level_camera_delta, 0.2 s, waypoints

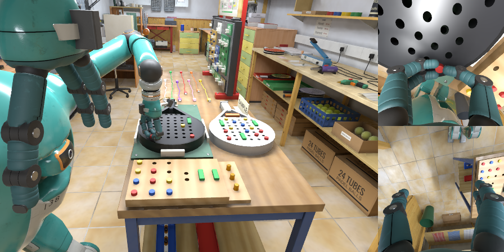R -123 136 220, 0 100 0, 4 0 100, 126, tips 0 -75 146, 12 74 147, -12 74 147. L -111 408 724, 0 100 1, 58 0 -82, 6, tips 0 12 129, 12 -12 130, -12 -11 130. Base. Camera 445, 2 44 90, 100 -4 0

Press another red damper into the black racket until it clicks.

R500500500 L499499500500500500502t500502500i500498500m500498500
